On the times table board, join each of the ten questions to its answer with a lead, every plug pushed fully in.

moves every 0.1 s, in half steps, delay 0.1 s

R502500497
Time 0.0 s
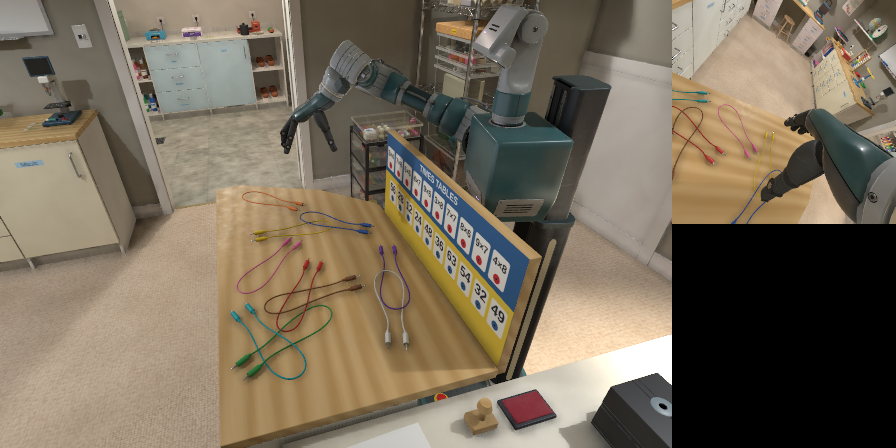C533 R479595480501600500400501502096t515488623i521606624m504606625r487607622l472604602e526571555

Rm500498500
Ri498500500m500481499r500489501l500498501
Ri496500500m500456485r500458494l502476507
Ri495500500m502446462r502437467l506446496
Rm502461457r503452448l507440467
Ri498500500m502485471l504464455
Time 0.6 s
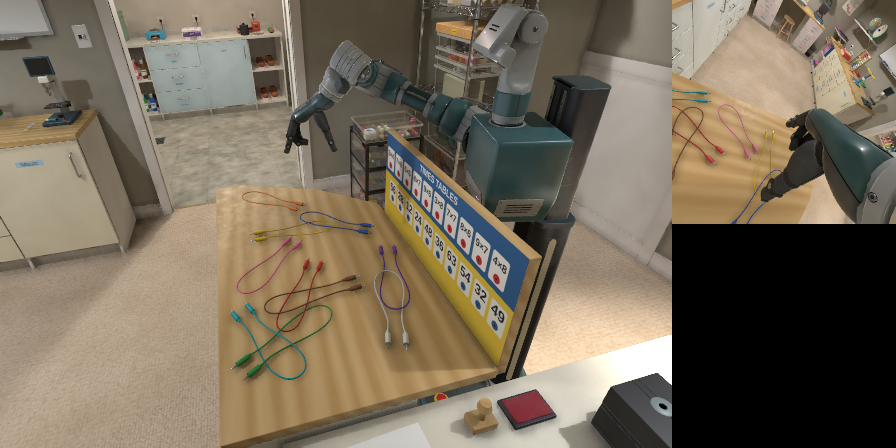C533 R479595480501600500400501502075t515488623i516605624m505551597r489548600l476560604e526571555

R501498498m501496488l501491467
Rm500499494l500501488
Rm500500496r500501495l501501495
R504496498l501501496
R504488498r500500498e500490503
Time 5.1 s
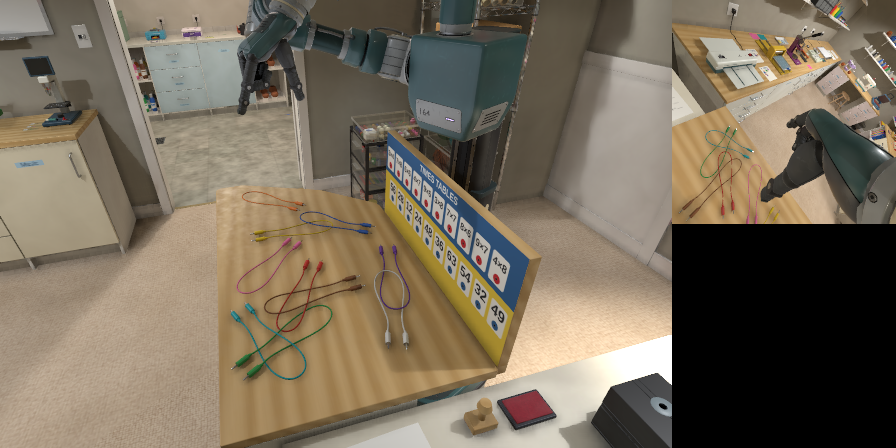C533 R468549422501600501422501438072t515488623i515606624m506544575r490540566l479539559e458526512

B511484542
B508488531
B505493518
B501498507
hold
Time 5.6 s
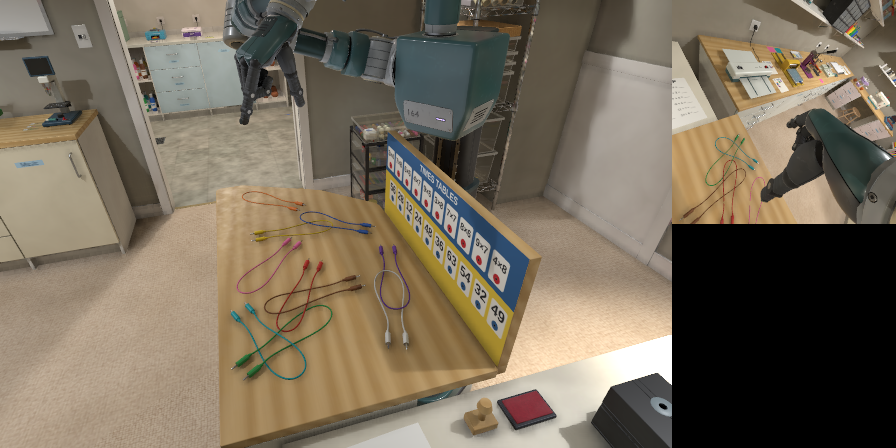C533 R470549412501600501430501429072t515488623i515606624m506544575r490540566l479539559e448526498

hold
hold
hold
R517492491497508500500t500503501i500497501
R539484479493518502500t500509502i500492502
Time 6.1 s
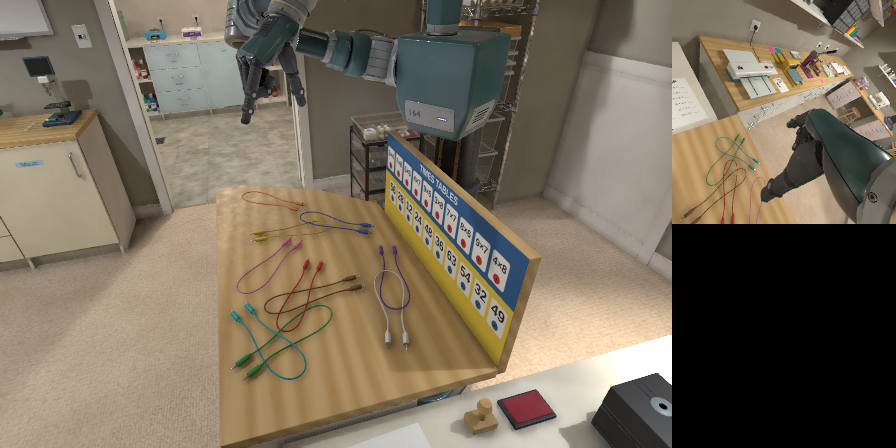C533 R470549412501600500429501429072t515488623i515605624m506544575r490540566l479539559e448526498

R565496467489526502500t500511501i500489501e528466451
R577524461484532501500t500505500i500494500e533464447
R576560462483532502500t500503500i500496500e529484442
R569590469484528501500i500499500e525496444
R557612478486522499500t500508501i500491501m500500499r500500499l500500499e517518448
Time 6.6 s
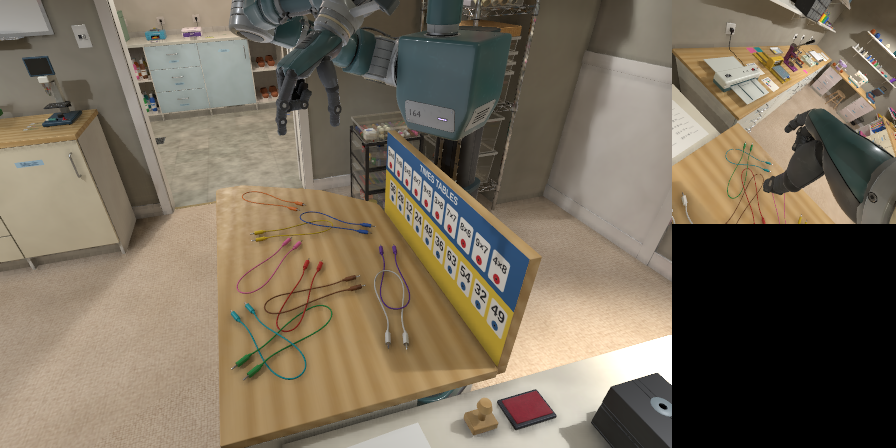C533 R487556403498599489414492449056t515498625i515594625m506544575r490540566l479539559e455520486

R548616484486518499500t500501500i500498500r499500500l501500500e514532448
R544620488487514498500t500503500i500496500r499500500l501500500e509552449
R541622489487510498500t500513500i500487500m500500498r500500498l500500498
R537624491488508499500t500499500i500501500m500500501r501500500l500500501
R533622493488508499500t500496499i500507499m500500501r500500501l500500501
